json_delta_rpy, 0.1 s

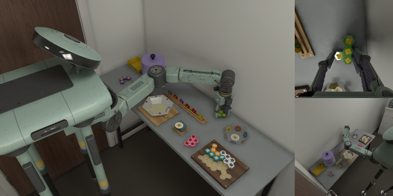R 841 -129 26, 0 0 -100, 100 -9 0, 54. Base. Camera -10 -869 1131, 34 65 -67, 86 -50 -5

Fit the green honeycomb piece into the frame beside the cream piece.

{"arm": {"position": {"x": 0.0, "y": -0.1, "z": 8.8}, "grip": 0.35}}
